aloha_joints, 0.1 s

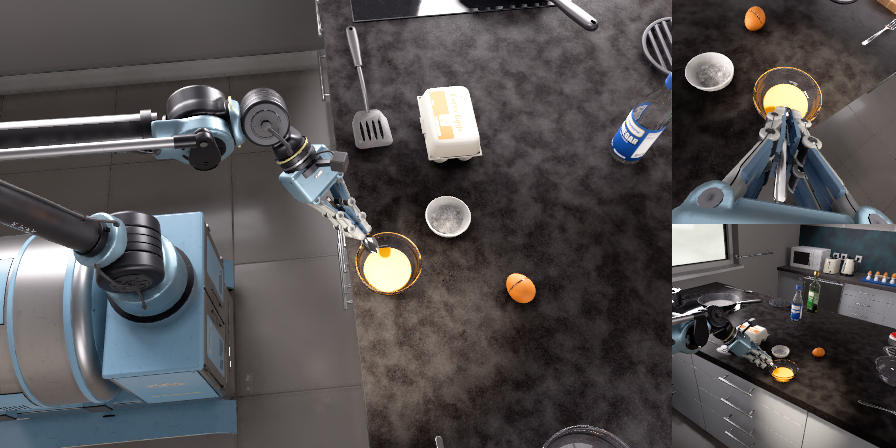R joints -7 -25 100 -36 62 -119, 711 -77 1004, 52 -46 -72, -69 -72 -4, 5. Camera 650 -552 1980, 3 44 -90, 100 -9 -2
[-0.117, -0.443, 1.743, -0.622, 1.080, -2.081, 0.04]

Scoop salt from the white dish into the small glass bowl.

[-0.187, -0.432, 1.754, -0.751, 1.112, -1.970, 0.05]
